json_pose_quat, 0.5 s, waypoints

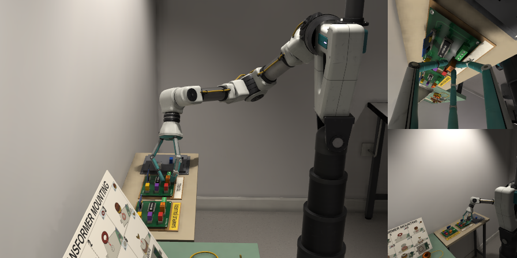R 534 -72 835, 2 51 -86, -100 0 -3, 20, tips 0 -20 199, 9 11 197, -11 11 198. Base. Camera 401 1415 1537, 3 -94 -33, -100 -3 0
{"arm": {"position": [0.534, -0.072, 0.835], "rotation": [0.196, -0.683, 0.680, 0.178], "gripper": 0.020, "thumb": [0.000, -0.020, 0.199], "index": [0.009, 0.011, 0.197], "middle": [-0.011, 0.011, 0.198]}, "base": [0.000, 0.000, 0.000]}

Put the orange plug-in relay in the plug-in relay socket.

{"arm": {"position": [0.535, -0.072, 0.850], "gripper": 0.040, "thumb": [0.000, -0.026, 0.200], "index": [0.022, 0.013, 0.199], "middle": [-0.022, 0.014, 0.199]}}
